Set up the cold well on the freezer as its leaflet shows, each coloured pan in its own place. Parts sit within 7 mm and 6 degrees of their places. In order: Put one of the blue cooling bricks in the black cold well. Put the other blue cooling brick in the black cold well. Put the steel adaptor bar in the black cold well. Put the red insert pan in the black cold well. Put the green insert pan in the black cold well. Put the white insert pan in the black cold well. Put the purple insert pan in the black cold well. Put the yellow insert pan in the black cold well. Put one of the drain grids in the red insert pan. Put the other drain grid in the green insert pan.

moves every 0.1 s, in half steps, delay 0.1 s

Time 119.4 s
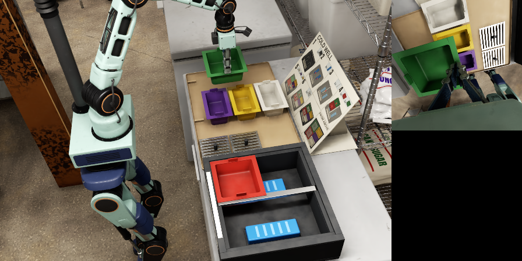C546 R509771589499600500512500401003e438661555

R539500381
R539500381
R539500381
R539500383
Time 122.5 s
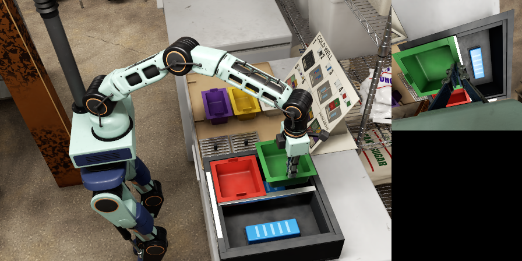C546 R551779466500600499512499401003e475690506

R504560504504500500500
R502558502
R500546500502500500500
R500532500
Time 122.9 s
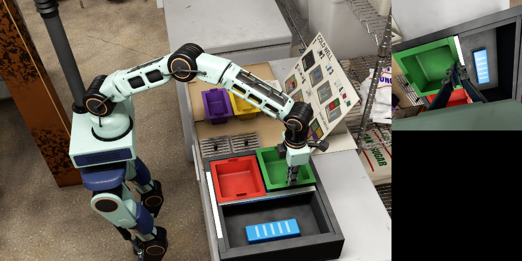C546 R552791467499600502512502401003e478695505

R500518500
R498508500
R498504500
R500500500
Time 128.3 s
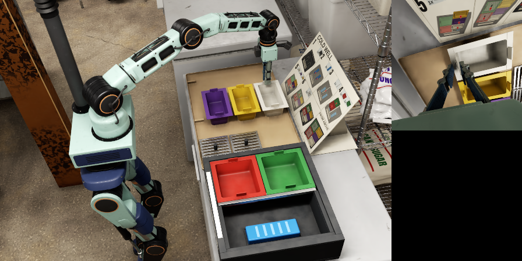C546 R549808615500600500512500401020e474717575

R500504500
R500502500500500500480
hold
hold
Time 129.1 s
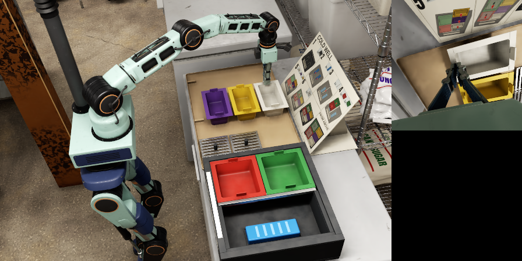C546 R549809615500600500512500401003e474718576

R500488500
R500472500
R500444500
R500418498
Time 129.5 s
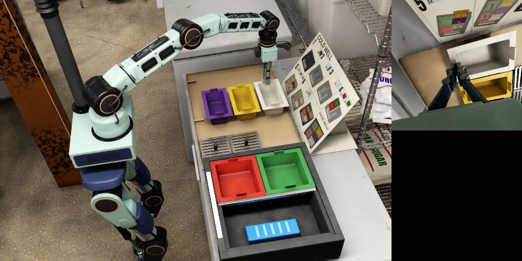C546 R549807616500600500512500401003e474716575

R498392494
R495382486
R489392463e477430486
R483410435
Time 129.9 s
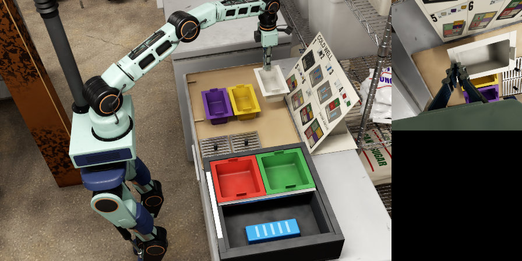C546 R549785614500600500512500401003e472706573

R473442408
R468468386
R465488378
R465496376
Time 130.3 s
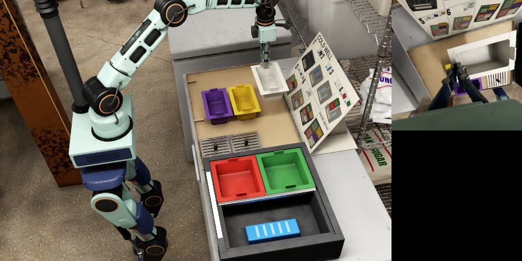C546 R545772599500600501513501401003e463685565

R463500376
R463500374
R465500376
R465500378
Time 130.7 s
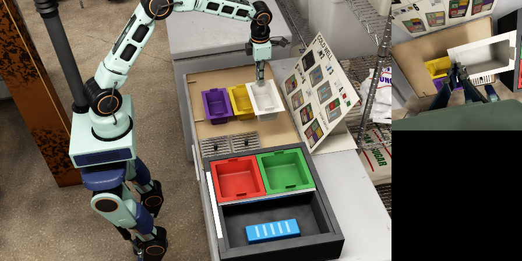C546 R536772569501600501513501401003e455670553

R465498380
R463498376
R465498376
R465500374e481484463
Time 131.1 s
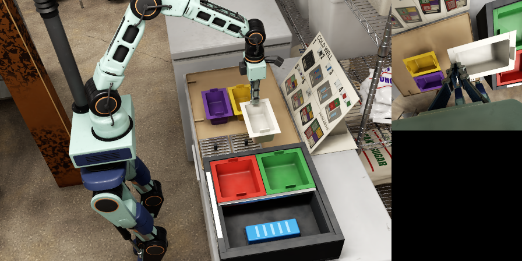C546 R529771542500600501513501401003e449663542

R465500378
R463500380
R465498378
R465500376
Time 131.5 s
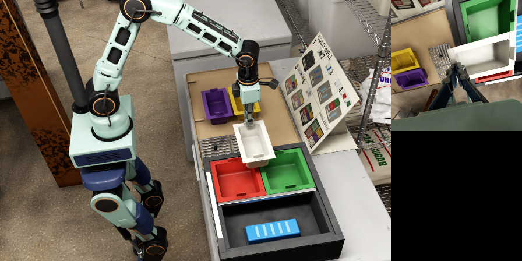C546 R521772515500600501513501401003e445660532

R465500376
R465498376
R465498378
R465500376
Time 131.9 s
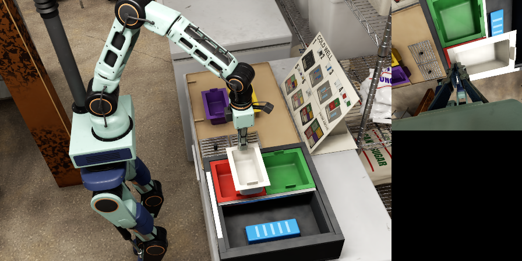C546 R514771488500600501513501401003e445659523

R465504380
R466512386
R476522414
R481530439
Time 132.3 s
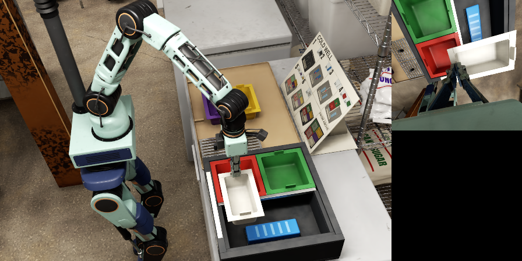C546 R507773463500600501513501401003e447662513

R492526469
R497518490
R500510500
R500504502
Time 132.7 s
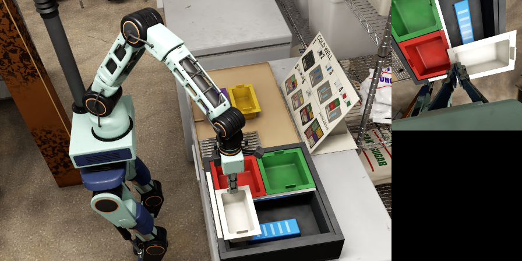C546 R504778454500600501513501401003e450664508

hold
R500500500
hold
hold
R502512500
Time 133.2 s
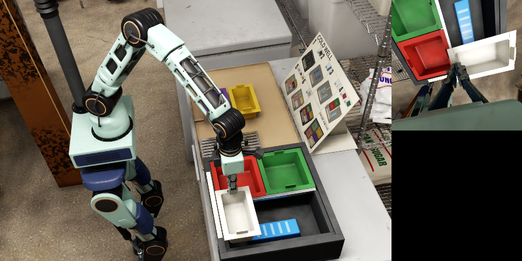C546 R504779454500600500513500401003e450665508

R504526500498502500500
R506546500
R508556501
R504556502e528522496
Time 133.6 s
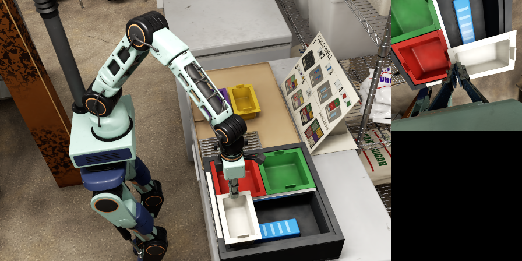C546 R505786454500600500512500401003e453667507

R500546500
R500532500
R500518500
R500508500
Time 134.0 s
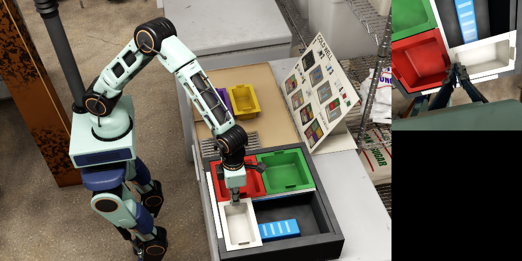C546 R506796454500600500512500401003e458671506

R500504500
hold
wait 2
R500502500500500500510
R500502500500500500509
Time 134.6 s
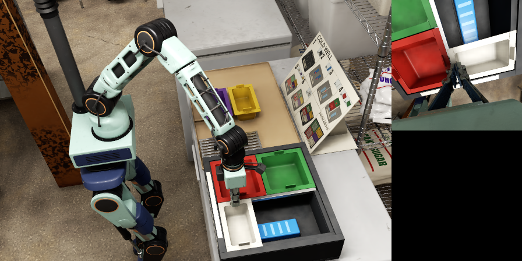C546 R506796454500600500512500401003e458671505

hold
hold
R500496502
R500484500
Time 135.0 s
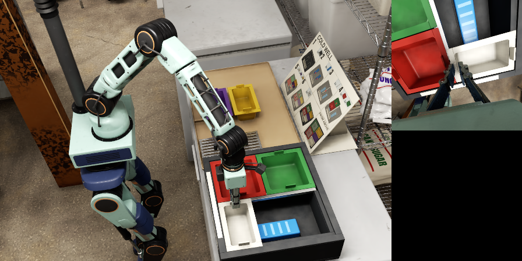C546 R506796454500600500512500401014e458671505

R500466500
R500448504
R499448518
R497466542
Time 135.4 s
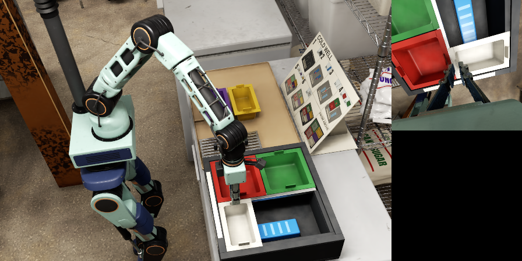C546 R506789455500600500512500401015e455668507

R495486571
R493496595
R492500613500500500505
R491500621
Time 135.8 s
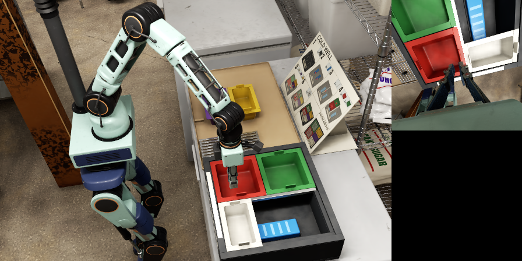C546 R505785469500600499512499401015e449663515

R491500623
R493500623
R493500623
R491500623
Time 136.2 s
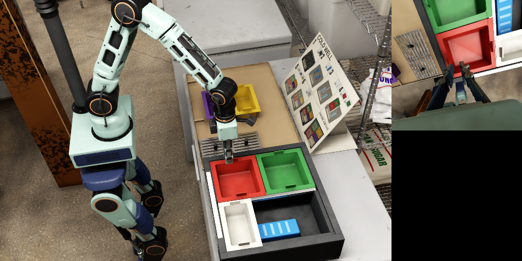C546 R502785495501600499512499401020e441657526

R491500621
R491500623e481494542
R491500623
R491500623
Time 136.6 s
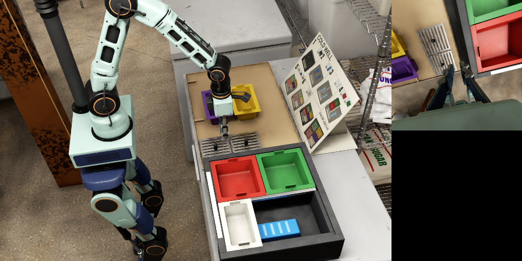C546 R500785522500600498512498401020e436655534

R491500623
R493500623
R493500623502500502500
R491500621
